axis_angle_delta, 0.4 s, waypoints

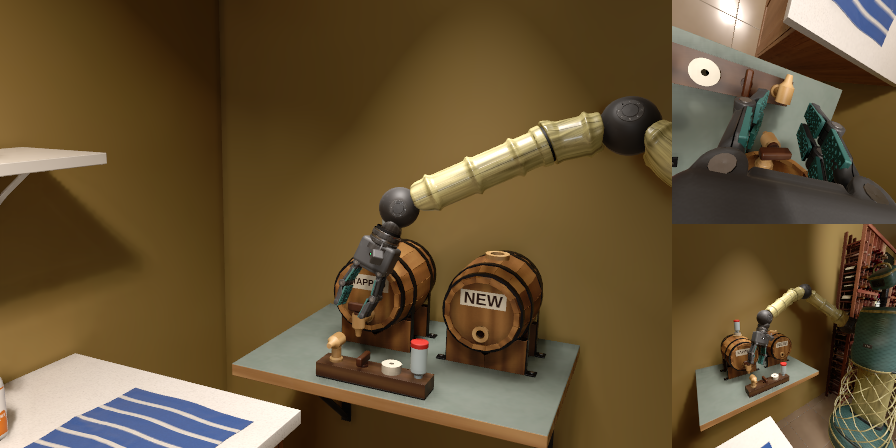R 975 -236 162, 34 21 -92, 94 -1 35, 49. Camera 406 1015 613, 43 -88 -20, -90 -44 1

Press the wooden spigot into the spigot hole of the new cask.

position: 2.8 2.1 -7.7; rotation: -0.01 0.25 0.97 1.5
